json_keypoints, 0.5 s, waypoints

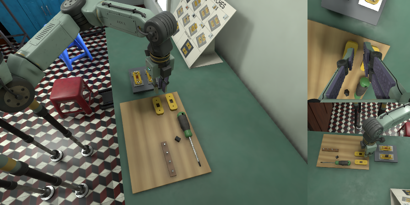R 710 51 81, 0 0 -100, 91 42 0, 19. Camera 650 -358 552, 5 58 -81, 99 -11 -2
{"arm": {"points": [709.9, 50.2, 201.3, 692.4, 42.6, 81.3, 727.3, 58.8, 81.3]}}

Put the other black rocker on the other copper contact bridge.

{"arm": {"points": [741.5, -131.1, 186.6, 728.9, -145.9, 66.6, 754.4, -116.9, 66.5]}}
